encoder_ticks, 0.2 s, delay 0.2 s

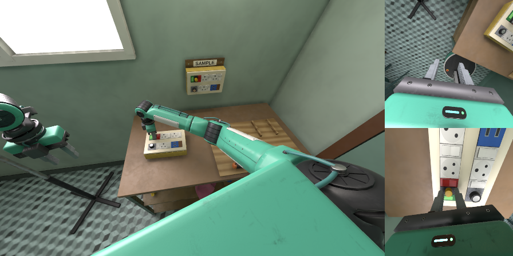R joints 56 6 -60 65 49 -95 141, 674 -15 84, 0 0 -100, -100 7 0, 27. L joints 88 59 -81 119 93 -97 60, 497 279 316, 0 1 -100, -1 -100 -1, 48. Torso joints 705. Base. Head -24 49. Camera 128 -30 713, 60 -27 -75, -41 -91 0
2688,2122,1369,2788,2603,963,3652,27,3055,2723,1123,3404,3103,943,2726,48,705,0,0,2048,1774,2601

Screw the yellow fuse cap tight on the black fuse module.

2700,2127,1346,2786,2625,974,3478,27,3055,2723,1123,3404,3103,943,2726,48,705,0,0,2048,1775,2602
